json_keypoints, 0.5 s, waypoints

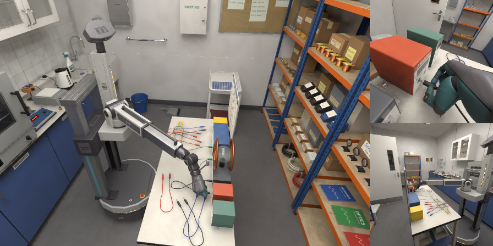R 742 -561 31, 42 0 -91, 2 -100 0, 0, tips 19 36 104, 19 58 103, 7 32 71, -8 29 64, -17 31 57. Base. Camera 650 -1371 1152, -4 81 -59, 100 6 1
{"arm": {"points": [691.2, -561.5, 139.5, 742.0, -551.0, 30.8, 742.4, -571.0, 30.8], "thumb": [19.2, 36.4, 104.2], "index": [18.9, 58.0, 103.4], "middle": [7.0, 32.5, 70.8], "ring": [-7.7, 29.3, 64.0], "little": [-17.5, 31.2, 57.0]}, "base": [0.0, 0.0, 0.000]}

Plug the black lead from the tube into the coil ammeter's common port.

{"arm": {"points": [706.8, -562.6, 139.3, 757.6, -552.0, 30.6, 757.9, -572.0, 30.7], "thumb": [21.1, 55.7, 90.8], "index": [22.4, 40.9, 91.0], "middle": [7.0, 32.5, 69.9], "ring": [-8.0, 29.3, 62.6], "little": [-16.4, 31.1, 57.7]}}
